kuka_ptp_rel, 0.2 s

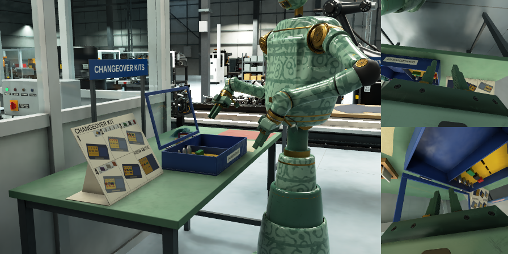R joints -26 22 9 133 49 -77 19, 333 -303 199, 62 14 -77, -21 98 1, 22. L joints 14 69 -51 120 67 -50 10, 339 260 164, 31 -38 -87, 77 64 0, 37. Torso joints 518. Base. Camera 1024 1632 504, -28 -94 -17, -96 28 -1

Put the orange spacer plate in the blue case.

R: PTP_REL {A1 -4.93, A2 1.99, A3 4.77, A4 -1.54, A5 3.03, A6 4.03, A7 -3.24}
L: PTP_REL {A1 -0.01, A2 -0.07, A3 -0.03, A4 -0.12, A5 -0.01, A6 0.05, A7 -0.09}
